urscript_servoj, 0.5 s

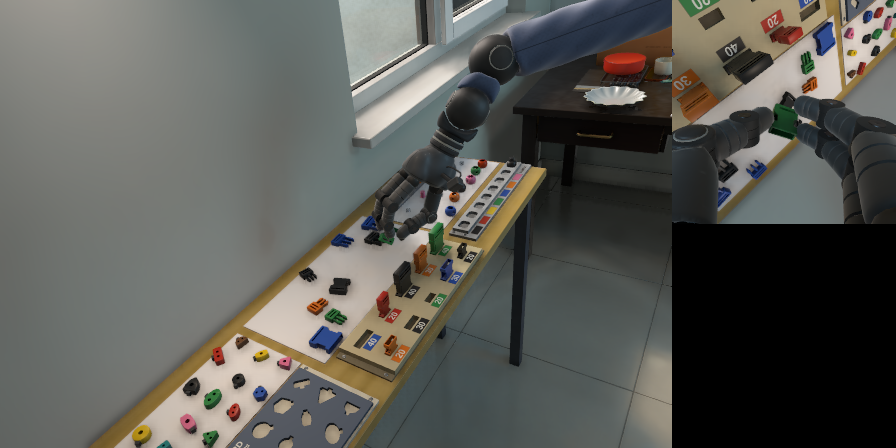R joints 41 67 -60 109 -43 -10 59, 731 -329 146, 40 46 -79, 43 67 61, 20, tips 0 -22 176, 15 19 177, -15 23 179. Torso joints 867. Base. Camera 304 387 691, 53 -66 -53, -83 -54 -16
servoj([0.7105, 1.1661, -1.0447, 1.9084, -0.7508, -0.1688, 1.0337])
rq_move(222)
set_thumb([0.000, -0.022, 0.176])
set_index([0.015, 0.019, 0.177])
set_middle([-0.015, 0.023, 0.179])
set_torso([0.867])
set_base([0.000, 0.000, 0.0000])

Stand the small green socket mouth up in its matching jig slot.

servoj([0.7978, 1.0653, -1.2134, 2.0571, -1.0173, -0.6498, 0.5941])
rq_move(246)
set_thumb([0.000, -0.019, 0.176])
set_index([0.015, 0.018, 0.177])
set_middle([-0.015, 0.018, 0.177])
